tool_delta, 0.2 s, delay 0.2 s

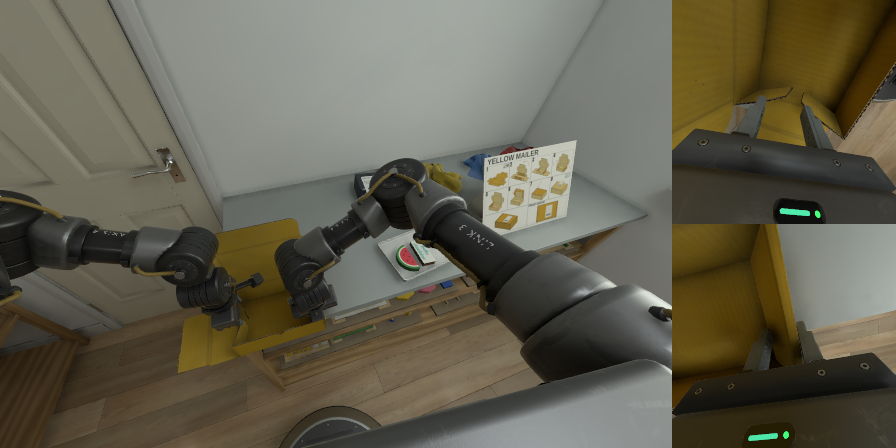R -56 656 297, 0 97 25, 95 -7 30, 35. L -262 618 273, -5 98 20, 29 21 -93, 49. Base. Head -11 46. Camera 1514, 0 72 69, 100 0 0

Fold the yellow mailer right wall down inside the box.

R501506504506497502484 L495503509499499501502 B500500500
